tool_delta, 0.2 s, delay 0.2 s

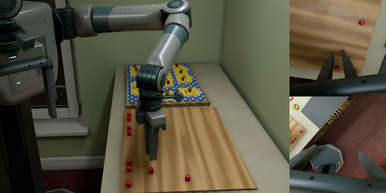R -271 347 624, 0 100 0, -79 0 -61, 128. L 11 608 876, 0 100 1, 33 1 -94, 24. Base. Camera 677, -1 42 91, 100 2 0

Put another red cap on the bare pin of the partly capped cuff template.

R500500500 L492519515499500502500 B500500500
